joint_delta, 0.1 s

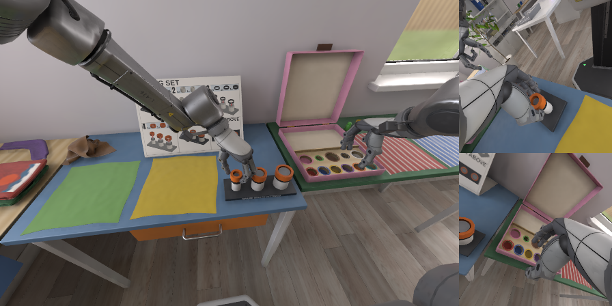R joints 118 118 -111 128 -101 62 -134, 444 -421 917, 0 0 -100, 99 -17 0, 60, tips 12 13 134, 26 89 135, 7 89 136, -11 44 71. L joints 125 28 -137 103 20 40 58, 479 -81 844, 0 0 -100, 57 82 0, 38, tips 14 -23 133, 26 -77 135, 6 -78 135, -11 -47 60. Torso joints 544. Base. Head -8 42. Camera 137 -14 1250, 73 -10 -67, -14 -99 0

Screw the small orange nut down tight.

R500500500500500500500501t500500501i500500500m500500500r500499500 L500500500500500500500504t499501501i500498500m500497500r500502506 B500500500 E501500
